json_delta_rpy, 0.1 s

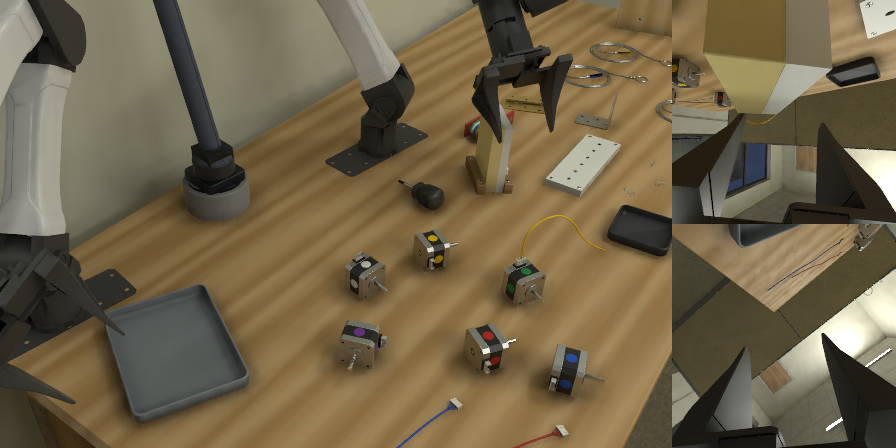R 281 -346 124, 83 37 -42, -15 87 48, 75. L 312 342 124, 68 -35 -65, 57 81 15, 75. Camera 792 -503 651, -58 55 -60, 69 72 0

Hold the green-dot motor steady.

{"right": {"grip": 0.80}}
